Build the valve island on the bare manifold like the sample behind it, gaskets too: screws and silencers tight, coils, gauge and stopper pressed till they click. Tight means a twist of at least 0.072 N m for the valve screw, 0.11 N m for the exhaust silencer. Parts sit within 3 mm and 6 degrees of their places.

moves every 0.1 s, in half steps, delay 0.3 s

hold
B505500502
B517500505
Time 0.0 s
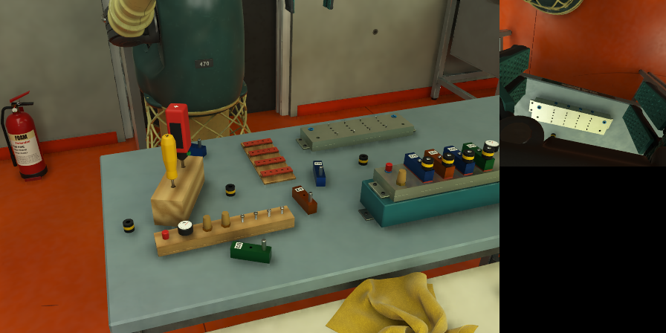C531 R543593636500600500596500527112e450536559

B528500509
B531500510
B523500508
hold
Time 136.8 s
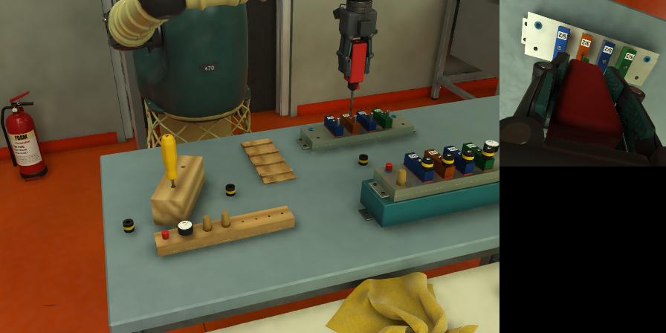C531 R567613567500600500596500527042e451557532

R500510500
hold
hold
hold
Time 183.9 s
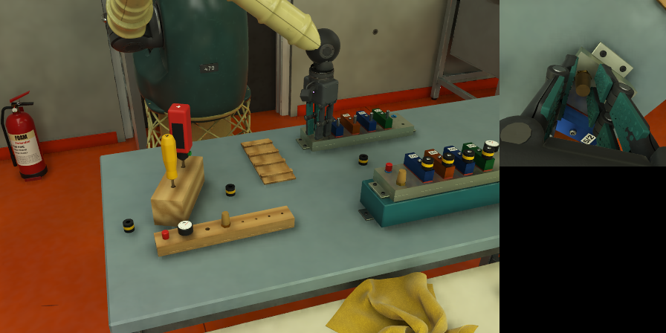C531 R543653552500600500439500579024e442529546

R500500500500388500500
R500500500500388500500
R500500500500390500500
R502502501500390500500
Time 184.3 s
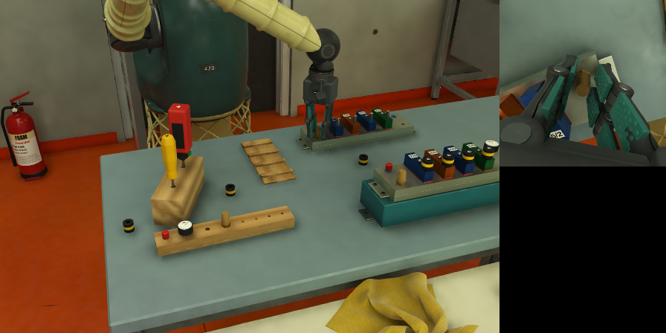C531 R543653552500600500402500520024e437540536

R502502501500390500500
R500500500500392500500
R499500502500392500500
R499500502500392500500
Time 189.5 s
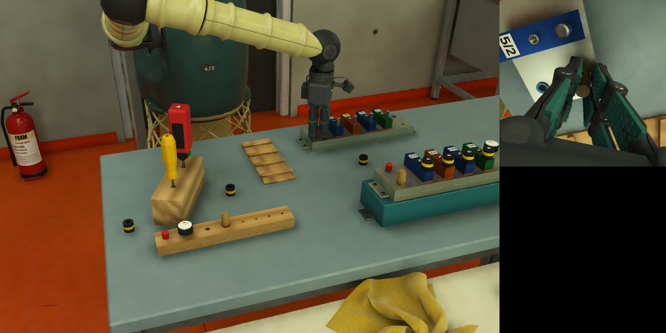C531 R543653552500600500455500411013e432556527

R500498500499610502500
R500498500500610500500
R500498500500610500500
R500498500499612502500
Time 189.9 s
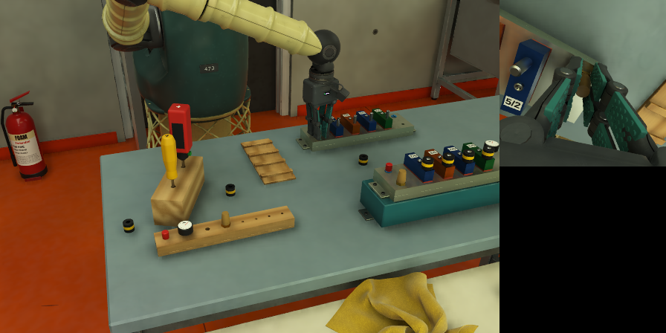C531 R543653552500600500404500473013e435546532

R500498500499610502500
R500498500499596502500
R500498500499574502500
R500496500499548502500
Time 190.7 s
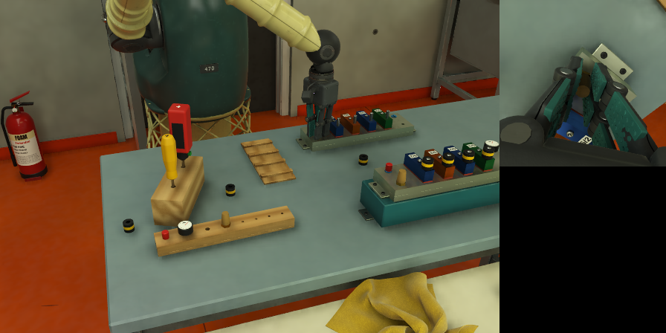C531 R543654552500600500441500581014e442529546

R500502500500494500500
R500500500500466500500
R500500500500432500500
R500500500500406500500
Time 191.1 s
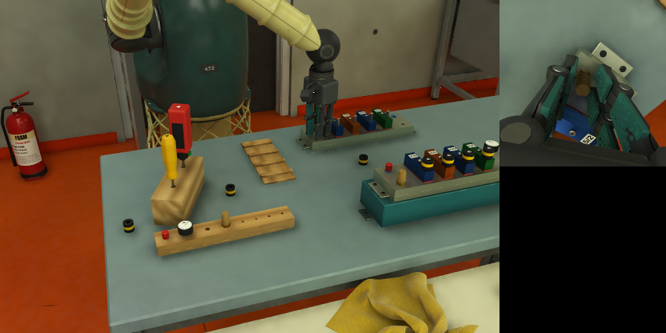C531 R543653552500600500441500581024e442529546

R500502500500392500500
R500500500500390500500
R500500500500390500500
R500500500498390499500
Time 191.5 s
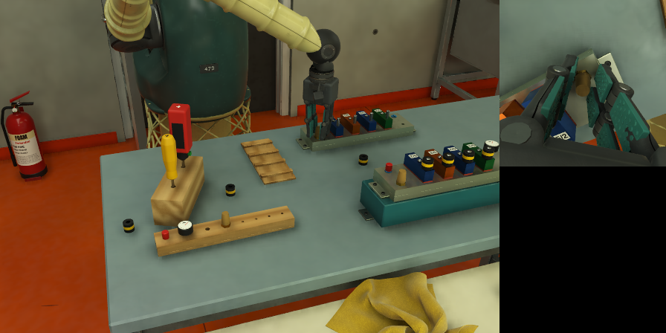C531 R543653552500600500404500529024e438538537

R500502500498390499500
R500502500500392500500
R500500500500392500500
R499500502500394500500
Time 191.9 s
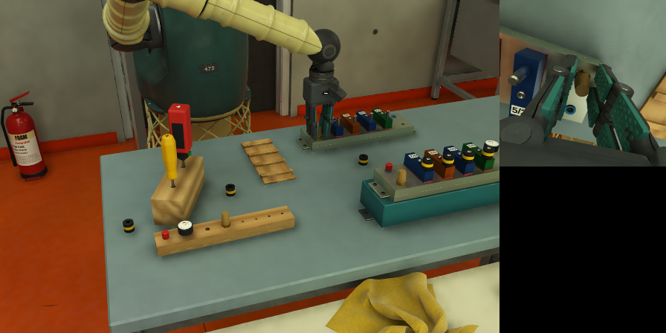C531 R543653552500600500413500450024e434549530

R499500502500394500500
R500502500500394500500
R500502500500396500500
R502500501500396500500
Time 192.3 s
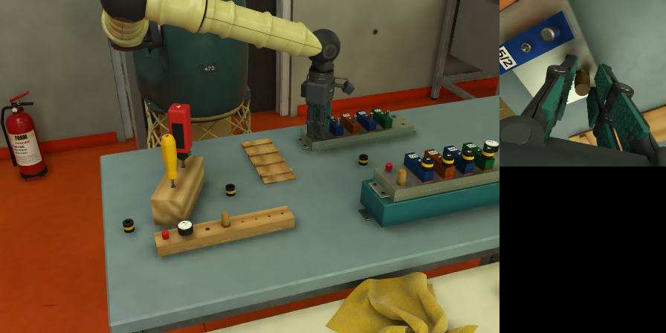C531 R543653552500600500475500403024e431558525

R501500503500394500500
R500500500500394500500
R500502500500396500500
R500500500500396500500
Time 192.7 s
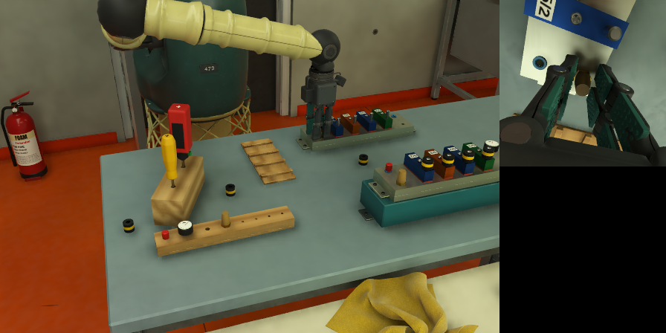C531 R543653552500600500551500414024e430566522

R500500500500396500500
R500500500500396500500e496534490
R500500500500406500500
R500500500500422500500
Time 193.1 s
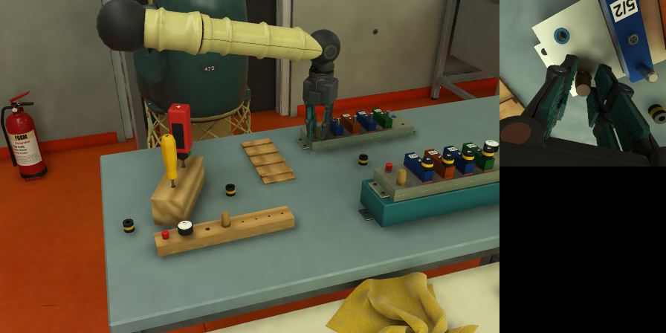C531 R543653552500600500597500475024e429572520

R501500503500446500500
R501500503500468500477
R500500500500486500500
hold
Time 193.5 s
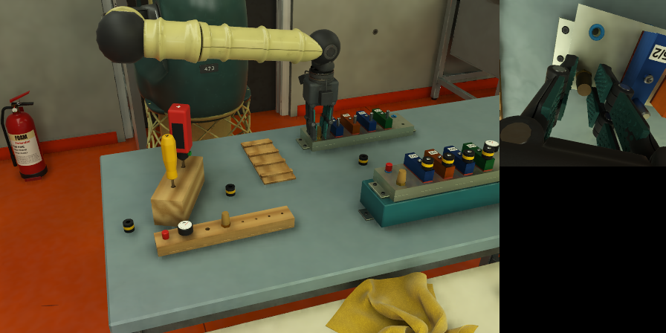C531 R543653552500600500595500532023e428577518

hold
hold
hold
R500500500500532500500
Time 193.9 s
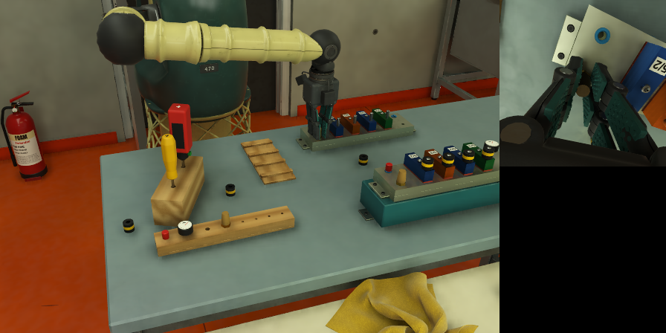C531 R543653552500600500593500538013e428578518

R500500500500566500500
R500500500499588502500
R498500499499600502500e506480507
R498500499500604500500
R498500499500604500500
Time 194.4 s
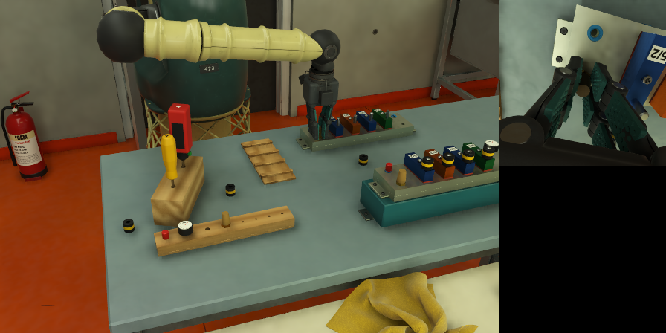C531 R543653552500600500600500507013e429574519

R500500500499604502500
R500500500499606502500
R500500500499604502500
R500500500500604500500
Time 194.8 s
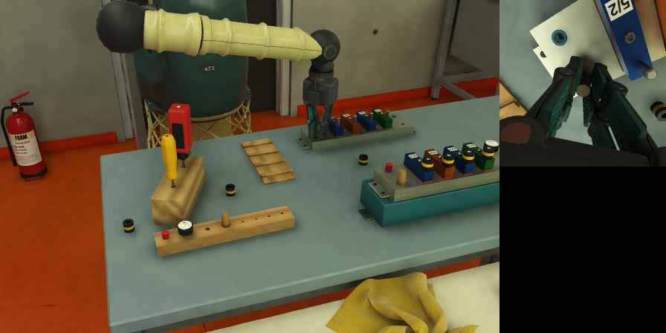C531 R543653552501600500577500436013e429569521

R500500500500604500500
R500500500499604502500
R500500500499604502500
R500500500500606500500
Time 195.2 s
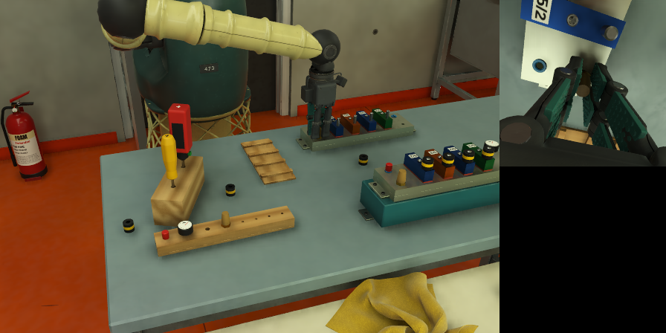C531 R543653552501600500509500400013e431561524

R500500500500608500500
R500500500500610500500e511462522
R500500500500608500500
R500500500502608501500
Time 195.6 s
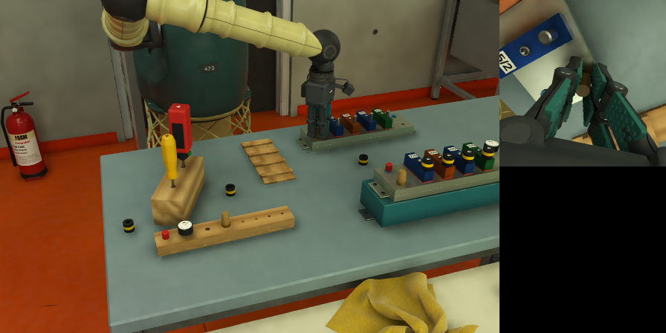C531 R543653552500600500436500423013e433552528

R500500500499610502500
R500498500499612502500
R500498500500614500500
R500498500500604500500
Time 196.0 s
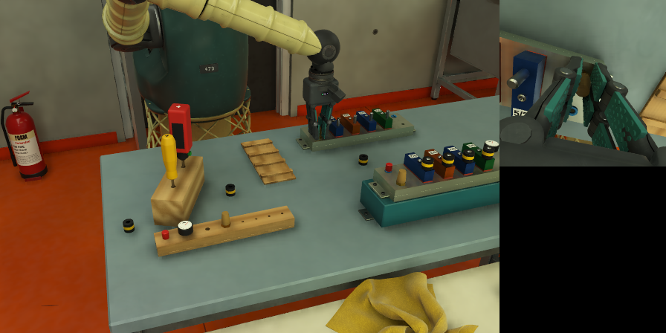C531 R543653552500600500400500493014e436543534

R500498500499584502500
R500498500499558502500
R500498500500536500500
R500498500500516500500
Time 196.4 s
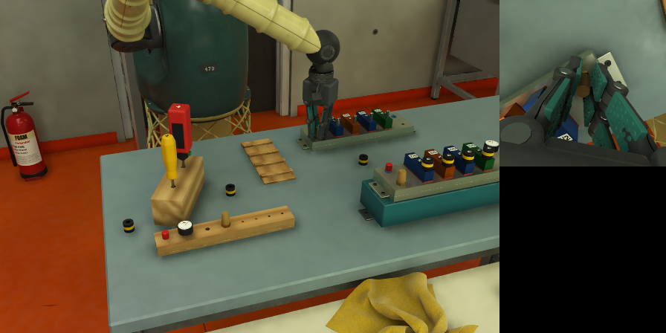C531 R543654552500600500424500565014e440534542

R500498500500506500500
hold
hold
hold
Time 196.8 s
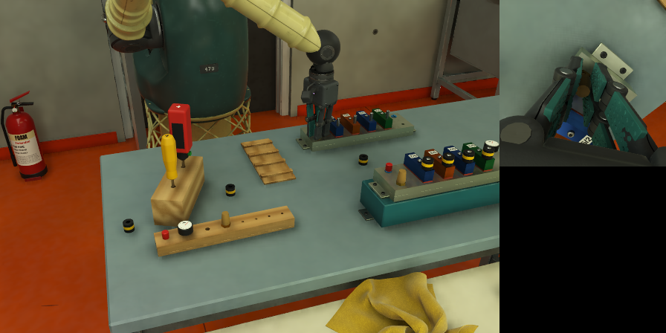C531 R543654552500600500440500580013e441531544

hold
R500496500
hold
hold
R500496500500502500511
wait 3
R500494500
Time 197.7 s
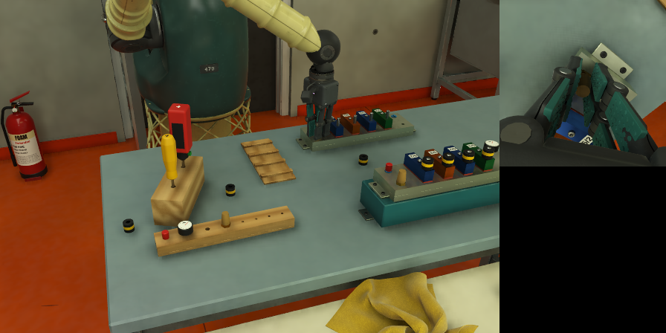C531 R543653552500600500441500581025e441531544

R499476502
R498454499500498500500
R493430491500492500500
R483418473500482500500
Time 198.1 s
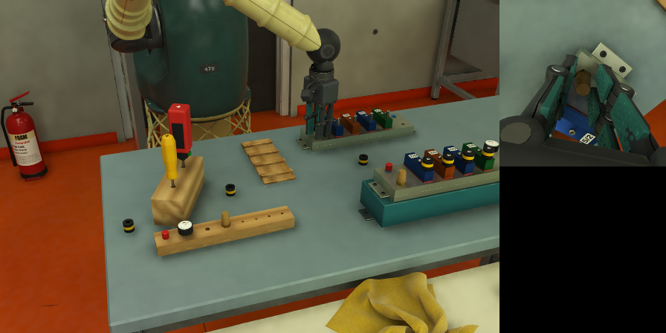C531 R543651552500600500441500581024e440530545

R464430444500462500500
R448454420500442500508
R440474408500430500500
R440484408500424500500
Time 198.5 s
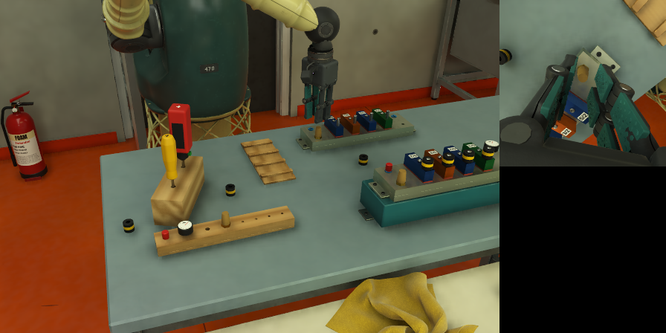C531 R539635546500600500429500571024e430527543

R443492412499420502500
R446498415499420502500
R447502418500420500500
R446504420498420499500
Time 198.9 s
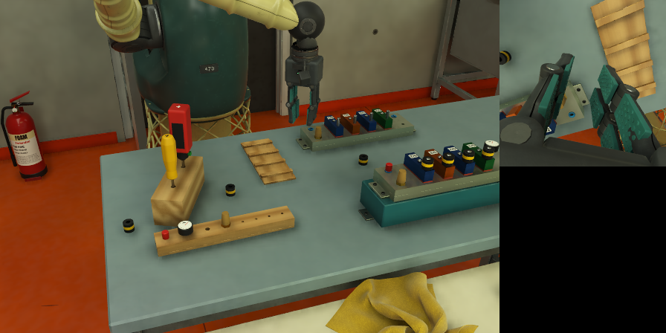C531 R527631527500600500403500523032e412537533

R449506425498420499500
R452508426499420502500
R451510424499420502500
R451512424498420499500
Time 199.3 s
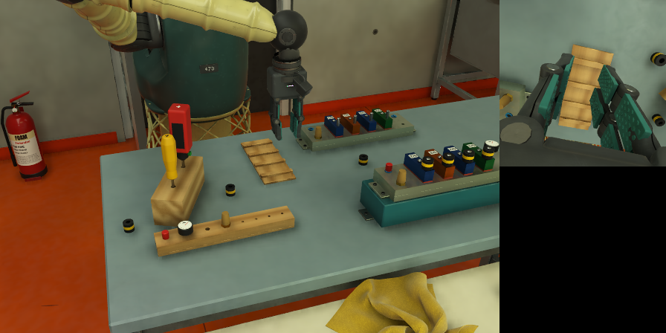C531 R516631510501600500406501465032e399548526

R448512420498420499500
R448514420500420500500
R447516418499420502500
R444518414498420499500
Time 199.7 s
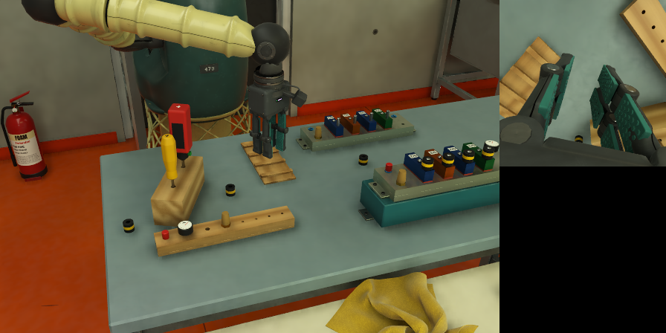C531 R505634493500600500443500418032e389558523

R443520412498424499500
R443520412498430499500
R451520424499444502500
R459514438499460502500
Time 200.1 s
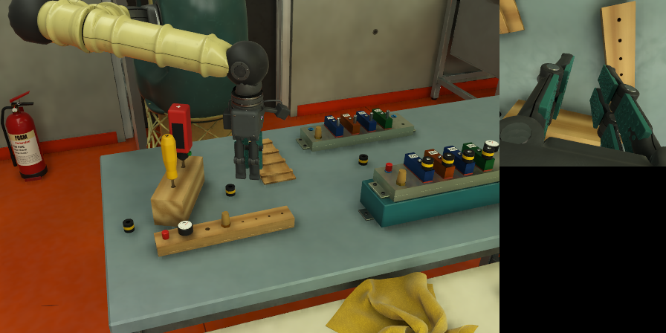C531 R493637474501600500497500400032e382567520

R473508456497478501500
R483504473498490499500
R494502489
hold
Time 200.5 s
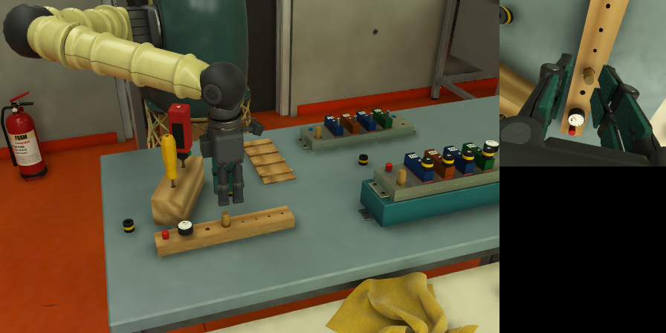C531 R484641460500600500528500404032e379573519

hold
hold
hold
hold
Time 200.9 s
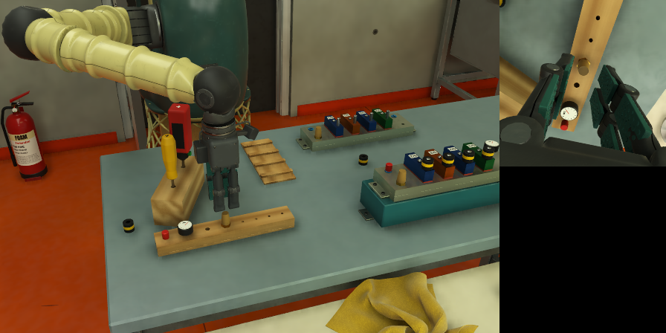C531 R483641459500600500530500405032e379573519

R502502501
hold
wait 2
R502516501
R502532501e500522494
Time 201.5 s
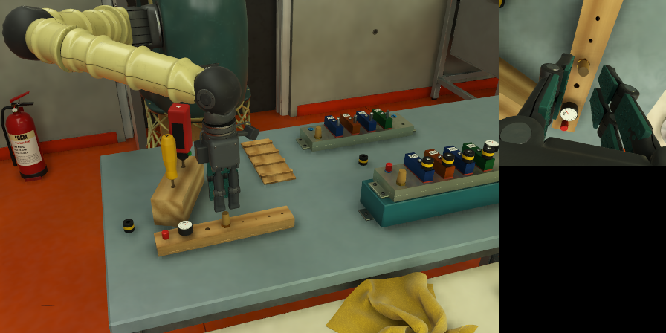C531 R483641459500600500530500405032e379573519

R500544500
R500544500
R499534502
R502522501
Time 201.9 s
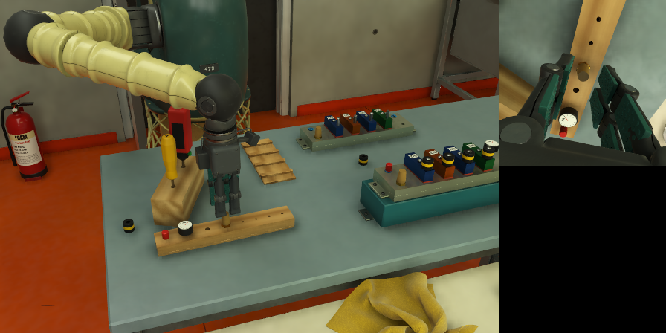C531 R483648458500600500530500405032e379577518

R502512501
R502508501
hold
R499500502
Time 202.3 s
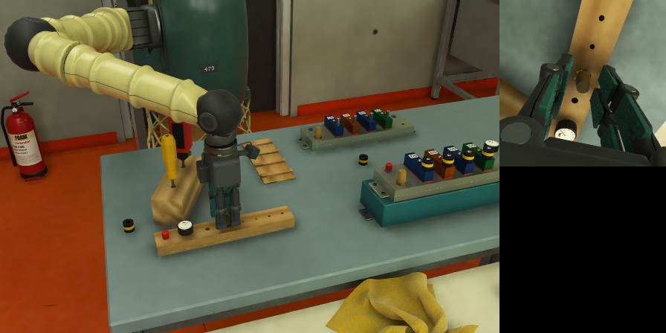C531 R483653458500600500530500405032e379579517

R499500502500500500468
hold
hold
hold
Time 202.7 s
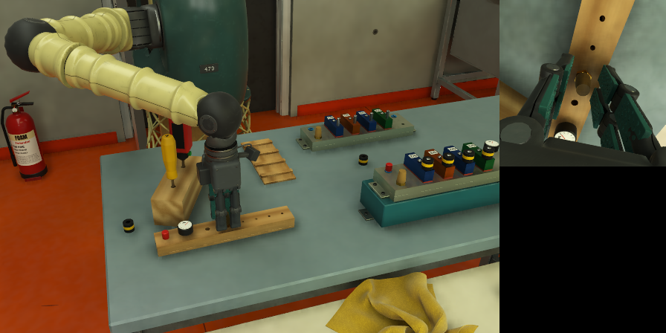C531 R483654459500600500530500405029e379579517

hold
hold
R502480501
R507462505
R530456527500496500500
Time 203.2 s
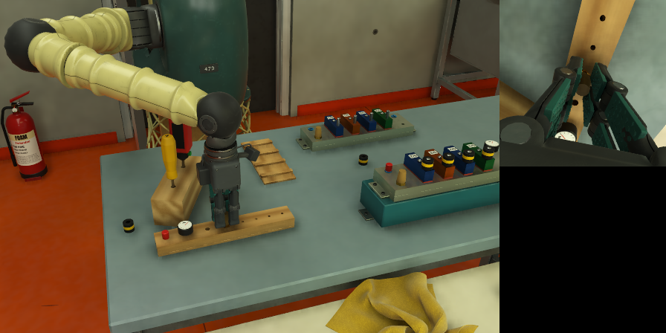C531 R483654458500600500530500405013e379579517

R557466551499492502500
R577476566499486502500
R581482572500482500500
R582484575500478500500
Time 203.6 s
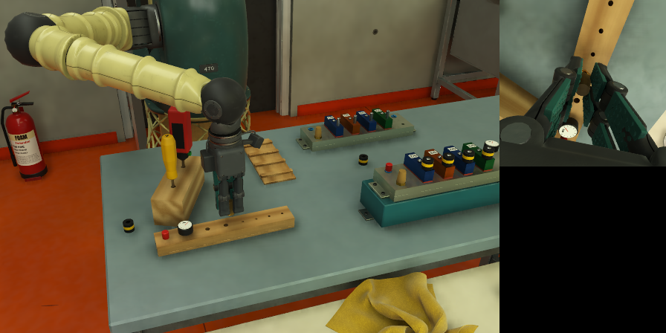C531 R489646464500600500533500405013e382575518

R584484575501476498500
R584484574503474499500
R584484575502472501500
R584484575500470500500e563496500
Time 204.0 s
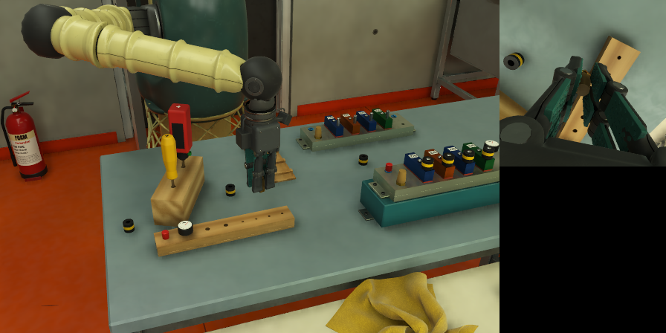C531 R507642480500600499547499412013e393571518

R584484575500468500500
R582484575500468500500
R583484573501468498500
R584482574501468498500
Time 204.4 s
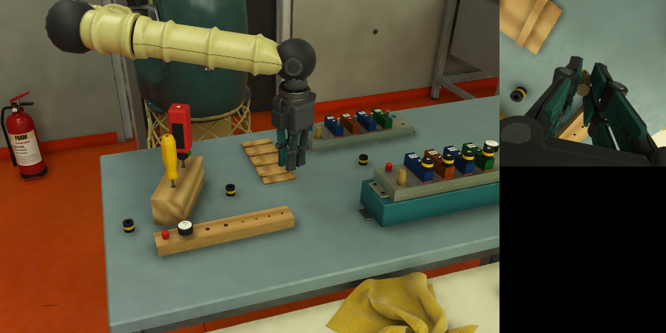C531 R525639496499600500565500424013e407570518

R584482575500466500500
R582482575500466500500
R582484575501466498500
R582484575501466498500
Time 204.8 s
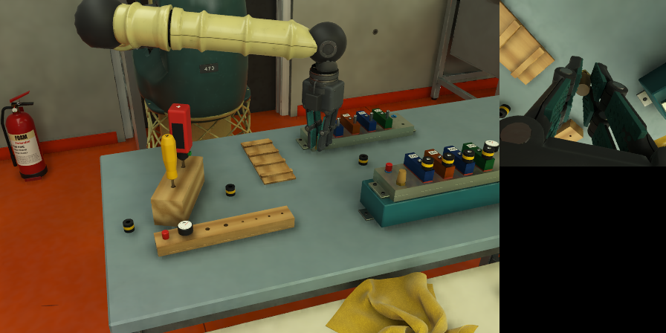C531 R543635512500600500582500442013e423568520

R584482574500468500500
R584484575500468500500
R584484575501468498500
R582488575499468497500
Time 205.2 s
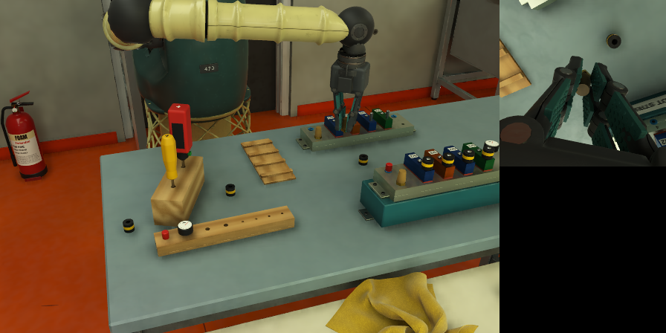C531 R560632528499600500593501465013e440567524

R580490574498468499500
R584492575500470500500
R584496575500472500500
R582504575501472498500
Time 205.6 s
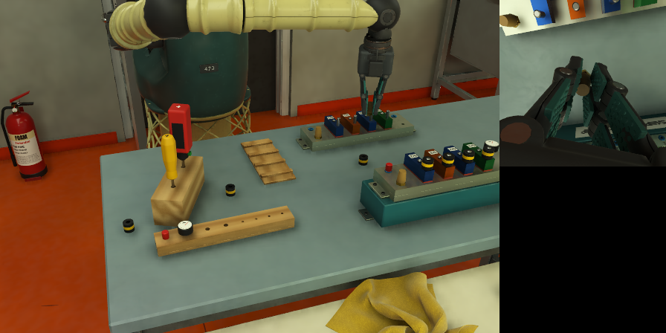C531 R578629544500600500599500488013e458567532

R582514575499474497500
R576534568499476497500
R566552560498478499500
R544564540500484500500
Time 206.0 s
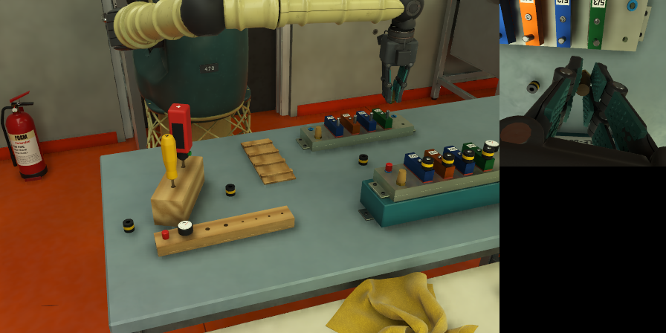C531 R596630560500600500600500509013e477570542

R525566523501488498500
R510552508
R503538503501496498500
R502518501
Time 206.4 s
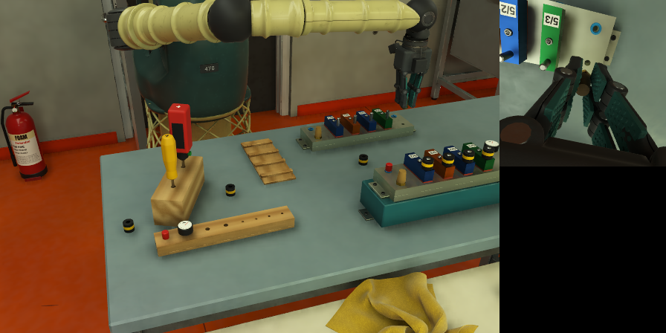C531 R607643570499600500598501522013e488578549

R500506500
hold
hold
hold
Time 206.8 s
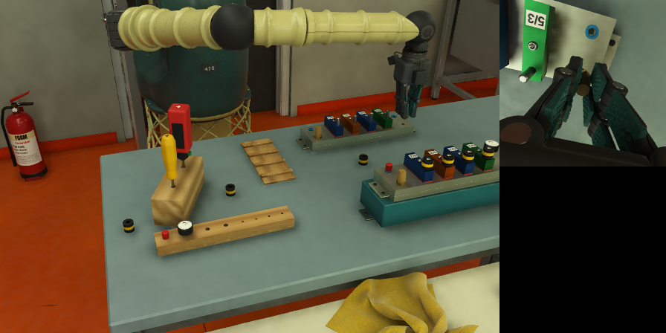C531 R607648570500600501597500524013e488581548

hold
R498498499
hold
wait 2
R500512500
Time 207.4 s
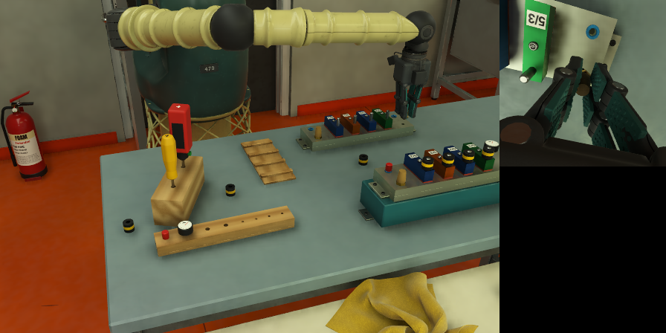C531 R607648570500600501597500524013e488581548

R498522499
R500522500
R500514500
R500508500
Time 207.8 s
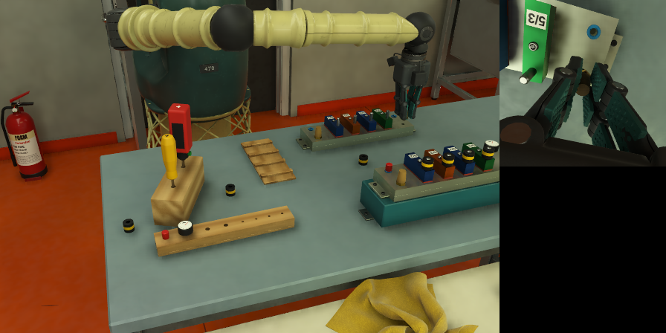C531 R607650570500600501597500524013e488582548

R500506500498506499500
R500506500498532499500
R500506500500564500500
R500506500500586500500
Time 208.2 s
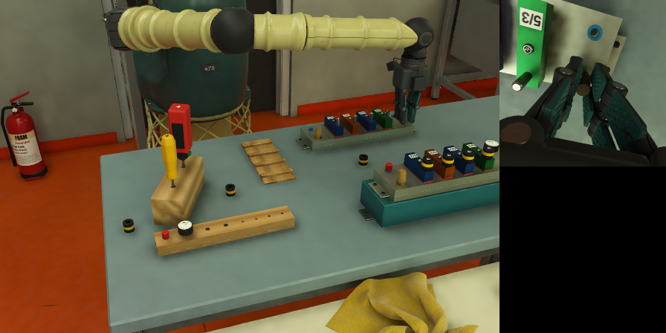C531 R607652570500600500598500522013e489583548

R500506500500598500500
R500506500500604500500
R500506500500606500500
R500506500500606500500
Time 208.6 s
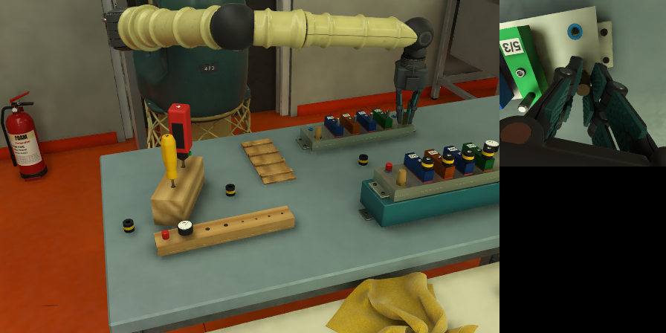C531 R607652570500600500594500465013e489580549

R500506500500604500500
R500506500500604500500e504472512
R500506500500598500500e502490505
R500506500502594501500e501508498
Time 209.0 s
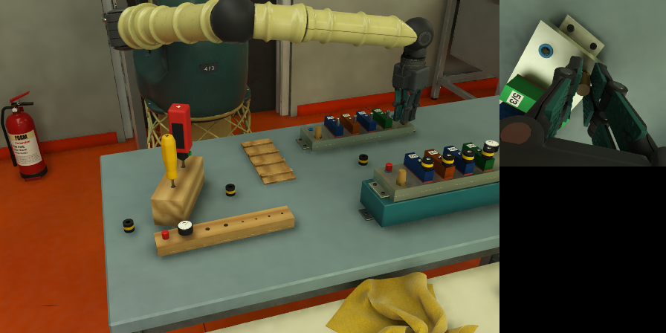C531 R607652570501600500542500409013e489576550

R500506500502592501500
R500504500500594500500
R500506500499594502500e501508498
R500506500499592502500e500514496
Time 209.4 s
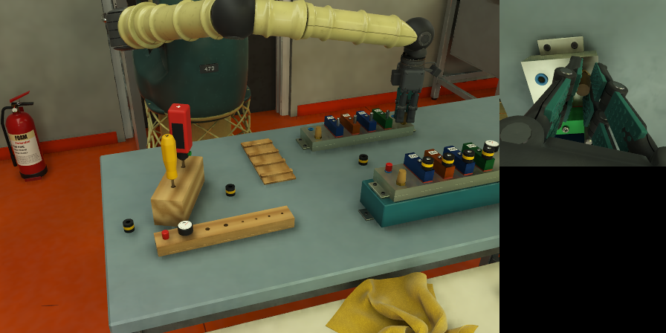C531 R607652570500600500474500404013e489574551

R500504500500592500500
R500506500500592500500e501496503
R500506500500590500500e500516494
R500504500500592500500
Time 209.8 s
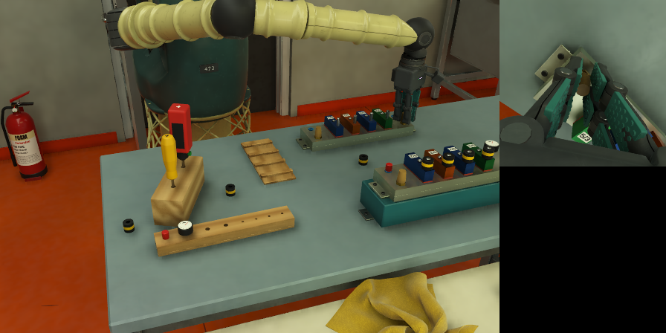C531 R607652570500600500418500443013e489574551

R500504500500592500500
R500506500500594500500e501506498
R500506500500596500500e500512496
R500504500502602501500
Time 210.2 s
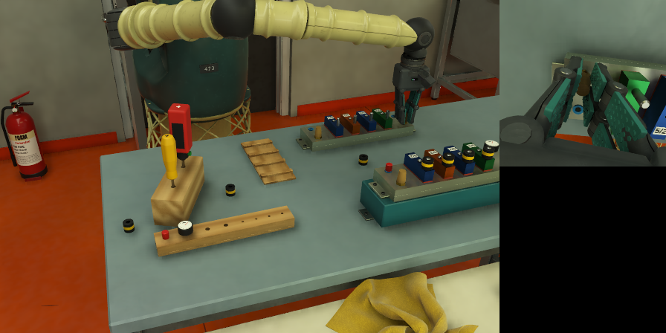C531 R607652570500600500400500507013e489573552

R500506500500594500500e503494503
R500506500500580500500e500516494
R500504500500558500500
R500506500500536500511
